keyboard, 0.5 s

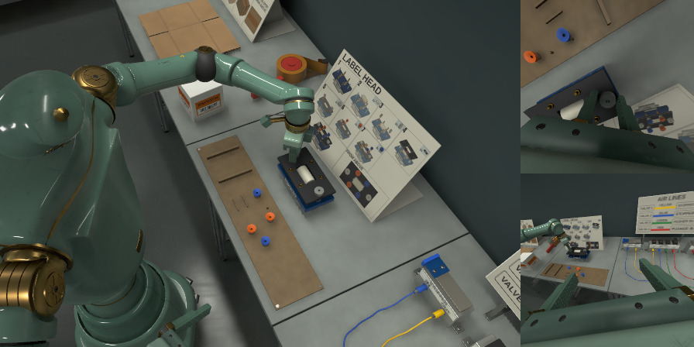R -51 738 211, 66 41 63, 71 -5 -71, 110. L 98 1043 822, 1 100 0, 28 0 96, 34. Base. Camera 2000, 0 81 58, 100 0 0

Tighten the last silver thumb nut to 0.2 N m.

L> a1 x34
